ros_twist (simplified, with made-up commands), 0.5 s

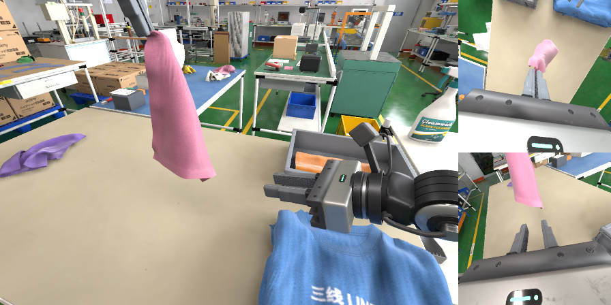R 407 46 194, 24 90 -36, 97 -26 -1, 27. L 429 283 426, 26 -14 -95, -96 -9 -25, 3. Base. Head 20 34. Camera 123 30 448, 77 28 -57, 34 -94 0

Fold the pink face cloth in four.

right_twist: {linear: {x: 0.000, y: 0.000, z: 0.000}, angular: {x: 0.00, y: 0.00, z: 0.00}}
right_gripper: {position: 0.027}
left_twist: {linear: {x: -0.001, y: -0.005, z: 0.003}, angular: {x: -0.12, y: 0.07, z: 0.38}}
left_gripper: {position: 0.000}
cmd_vel: {linear: {x: 0.000, y: 0.000}, angular: {z: 0.000}}
head: {pan: 0.00, tilt: 0.00}
